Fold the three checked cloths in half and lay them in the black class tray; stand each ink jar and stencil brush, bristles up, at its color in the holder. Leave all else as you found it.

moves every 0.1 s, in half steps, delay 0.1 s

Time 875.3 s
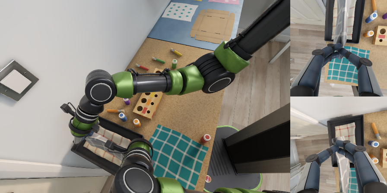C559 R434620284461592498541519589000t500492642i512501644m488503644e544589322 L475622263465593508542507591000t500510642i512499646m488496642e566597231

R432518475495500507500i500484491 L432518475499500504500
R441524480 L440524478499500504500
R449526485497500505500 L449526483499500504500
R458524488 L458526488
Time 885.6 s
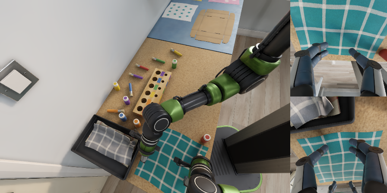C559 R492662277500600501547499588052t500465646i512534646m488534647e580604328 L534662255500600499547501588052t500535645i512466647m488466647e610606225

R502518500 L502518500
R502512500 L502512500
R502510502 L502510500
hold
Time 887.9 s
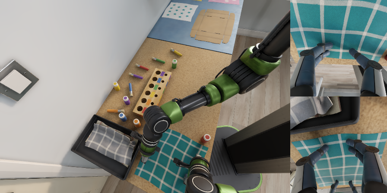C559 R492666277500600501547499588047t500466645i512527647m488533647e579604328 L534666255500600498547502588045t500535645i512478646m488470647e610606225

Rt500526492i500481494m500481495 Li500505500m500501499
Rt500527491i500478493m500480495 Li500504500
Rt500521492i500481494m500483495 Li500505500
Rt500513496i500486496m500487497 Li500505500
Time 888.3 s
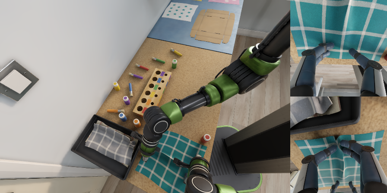C559 R493667277500600501547499588004t500490638i512509642m488514642e579604328 L534666255500600499547501588043t500535645i512481647m488471646e610606225

Ri500489498m500490498 Lt500499500i500501499
Rt500508498i500489497m500492498 Lt500489498i500508497m500507499
Rt500510497i500488496m500491498 Lt500479495i500516494m500515497
Rt500511496i500487495m500491497 Lt500472491i500520492m500520494
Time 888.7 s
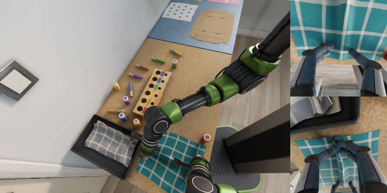C559 R493667277500600501547499588000t500493639i512505643m488508642e579604328 L534666255500600499547501588030t500528644i512487645m488476645e610606225

Rt500512495m500490497 Lt500476492i500517494m500518495
Rt500513494i500486494m500489496 Lt500484495i500514496m500515496
Li500511497m500510498
Ri500485494 Lt500490497i500513496m500508499
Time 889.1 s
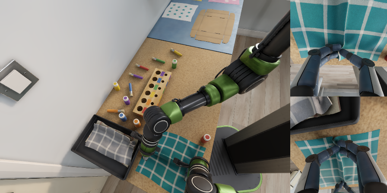C559 R493667277500600501547499588000t500493640i512505644m488507643e579604328 L534667255500600499547501588000t500510639i512498642m488494641e610606225

Rt500514493m500489495 Lt500488496i500514495m500507499
Ri500485493 Lt500487495i500515494m500506499
Ri500485493m500488495 Li500516493m500507498
Lt500485493i500517492m500507497
Li500518492m500508497
Ri500484493
Lt500484493i500518491
hold
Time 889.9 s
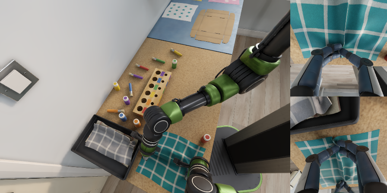C559 R493667277500600501548499588000t500493641i512504645m488507643e579604328 L534666255500600499547501588000t500510642i512499645m488498642e610606225

Rt500515492i500484492 Lt500483492i500518490m500508496
Li500519490
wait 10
R502498500 L502496500
R502492500500500502500 L502490500500500502500
R502484500500498502500 L502482500502498502500t500483491m500509496
R502476500503498504500t500515492m500488495 L502476500503498504500
R504466499503498506500 L502468500503498506500
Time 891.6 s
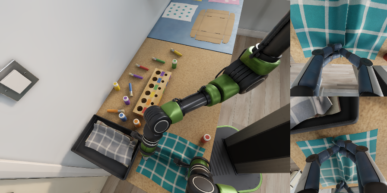C559 R493665277499600501547499588000t500494641i512504645m488506643e580605328 L534665255499600500547501588000t500510642i512499646m488498642e611606224

R504458499503498508500 L504460499503498506500
R504452499503496510500i500484492 L504452499505498507500t500482491
R502446500503496510500 L504446499505498509500i500519489
R504442499506498511500 L502442500508498511500
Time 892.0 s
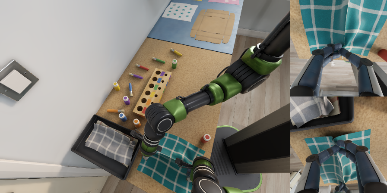C559 R493658277495600503546500589000t500494641i512504645m488506644e582605328 L534658255495600502546501589000t500510642i512499646m488499642e614606224

R502440500506500513500 L502440500508498513500i500520489
R504438499508500517500t500515492 L504438499510498517500
R502436500511500519500 L504436499511500519500
R502434500511500521500 L502436500511500521500
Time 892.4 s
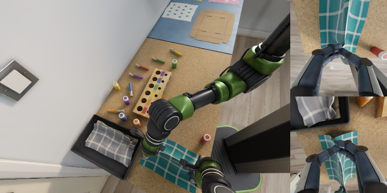C559 R493648277486599507545500589000t500494641i512504645m488506644e584605329 L534647255486599507545500589000t500510642i512499646m488498642e619605224

R500436500511500521500 L500436500509500521500
R494436501507500519500 L492436503507500519500
R484438502504500518500 L484438502504500518500
R470440502502500516500 L468440504504500516500
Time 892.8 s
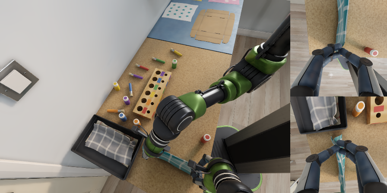C559 R492637277474596512545501589000t500494641i512503645m488506644e586605329 L533636255475596512545501589000t500510642i512499646m488498642e622605224

R456444504500500514500 L456444504502500514500
R444454504498500512500 L444456504499500510500
R436466505497500510500 L438468502499500508500
R428480504497500508500 L430480503499500506500
